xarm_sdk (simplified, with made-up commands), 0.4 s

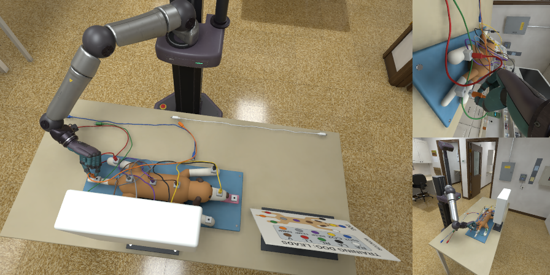R 656 -257 101, 79 18 -59, -17 98 7, 1, tips 15 35 124, 16 58 126, 7 45 63, -10 43 56, -22 42 51. Base. Camera 920 159 1079, -44 0 -90, -12 99 5
arm.set_servo_cartesian([655.9, -257.3, 101.3, 172.9, 53.7, -175.9])
arm.set_gripper_position(13)
arm.move_thumb(15.3, 35.1, 124.4)
arm.move_index(15.7, 58.4, 125.6)
arm.move_middle(6.5, 44.6, 63.3)
arm.move_ring(-9.8, 43.4, 56.2)
arm.move_little(-22.2, 42.0, 51.2)
base.move(0.0, 0.0, 0.0)

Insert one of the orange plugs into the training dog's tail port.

arm.set_servo_cartesian([656.6, -255.8, 88.7, 172.9, 53.7, -175.9])
arm.set_gripper_position(0)
arm.move_thumb(15.6, 44.1, 121.6)
arm.move_index(16.7, 49.4, 122.6)
arm.move_middle(6.5, 44.6, 63.5)
arm.move_ring(-9.9, 43.5, 55.6)
arm.move_little(-21.7, 41.6, 51.2)
